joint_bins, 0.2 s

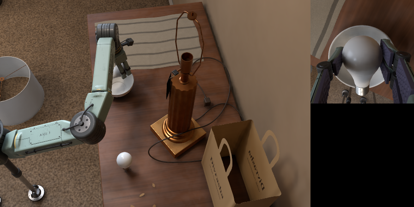R joints 13 106 -79 88 -81 95 50, 707 314 130, 14 7 -99, 45 -89 0, 55. Torso joints 530. Camera 695 -623 1338, 9 52 -85, 99 -16 0

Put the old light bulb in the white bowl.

128 127 128 129 128 127 129 101 128
